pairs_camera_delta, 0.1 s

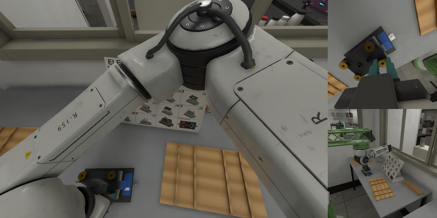R -173 263 333, 0 52 85, 92 34 -21, 23. Base. Camera 523, 0 -52 -85

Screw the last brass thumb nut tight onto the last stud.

position x=+0 y=+0 z=+0 rotation rx=+0.0 ry=+14.7 rz=+23.9 grip=-23 | base forward=+0 left=+0 turn_left=+0.0
